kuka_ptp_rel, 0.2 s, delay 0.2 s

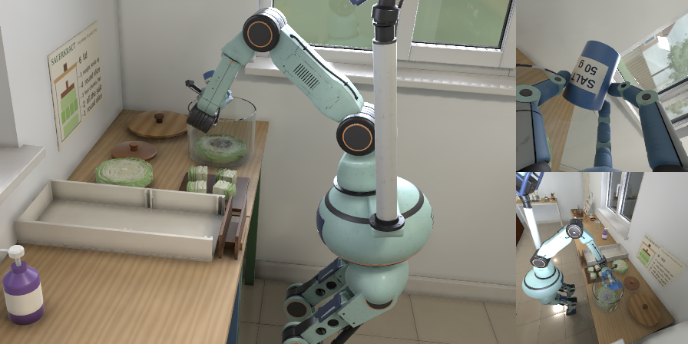R joints 12 35 110 82 -87 38, 414 -352 234, -7 -100 5, -89 8 44, 44, tips 0 -54 148, 15 8 147, -13 12 147. Torso joints 244. Base. Camera 135 1527 924, 6 -88 -47, -99 -10 5

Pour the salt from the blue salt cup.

PTP_REL {A1 0.04, A2 0.39, A3 -0.05, A4 -0.39, A5 -0.68, A6 0.50}
GRIP(28.0)
SET_thumb({thumb_x 0.0, thumb_y 2.1, thumb_z -0.4})
SET_index({index_x -1.6, index_y -0.3, index_z 0.4})
